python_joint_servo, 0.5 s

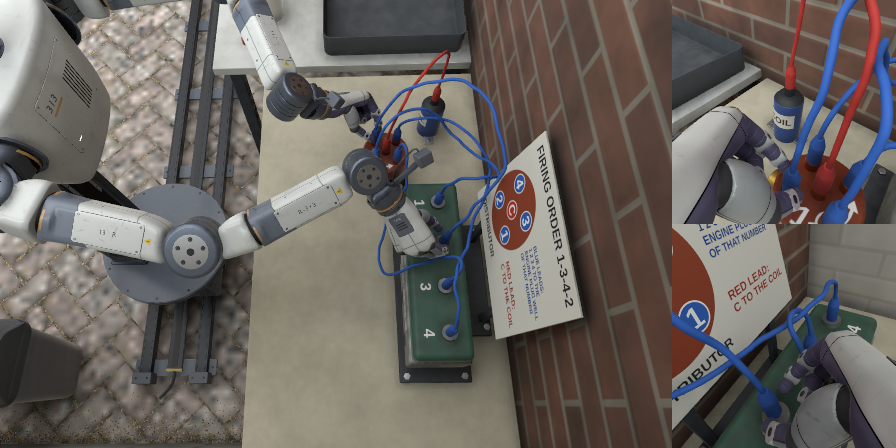R joints 75 14 -59 46 14 -76 119, 842 -240 165, 61 13 -78, 21 -98 0, 15, tips 15 25 125, 15 67 125, 6 44 74, -10 40 66, -21 39 59. L joints 90 13 -98 80 39 -79 144, 719 13 150, 51 -35 -79, -57 -82 0, 4, tips 15 -32 124, 16 -59 125, 7 -44 64, -10 -42 57, -22 -41 52. Torso joints 623. Base. Camera 666 -543 1031, -3 36 -93, 100 0 -3
right.servo_j([1.317, 0.238, -1.021, 0.796, 0.243, -1.327, 2.072])
right.gripper.move(0.015)
right.move_thumb(0.015, 0.025, 0.125)
right.move_index(0.015, 0.067, 0.125)
right.move_middle(0.006, 0.044, 0.074)
right.move_ring(-0.010, 0.040, 0.066)
right.move_little(-0.021, 0.039, 0.059)
left.servo_j([1.564, 0.233, -1.710, 1.392, 0.686, -1.380, 2.513])
left.gripper.move(0.004)
left.move_thumb(0.015, -0.032, 0.124)
left.move_index(0.016, -0.059, 0.125)
left.move_middle(0.007, -0.044, 0.064)
left.move_ring(-0.010, -0.042, 0.057)
left.move_little(-0.022, -0.041, 0.052)
torso.move(0.623)
base.move(0.000, 0.000, 0.000)

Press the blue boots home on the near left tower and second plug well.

right.servo_j([1.330, 0.213, -1.020, 0.744, 0.240, -1.302, 2.065])
right.gripper.move(0.016)
right.move_thumb(0.015, 0.026, 0.124)
right.move_index(0.015, 0.068, 0.126)
right.move_middle(0.006, 0.043, 0.075)
left.servo_j([1.563, 0.233, -1.711, 1.392, 0.686, -1.380, 2.513])
left.gripper.move(0.014)
left.move_thumb(0.015, -0.026, 0.124)
left.move_index(0.016, -0.067, 0.125)
left.move_middle(0.007, -0.044, 0.071)
left.move_ring(-0.010, -0.041, 0.062)
left.move_little(-0.021, -0.040, 0.056)
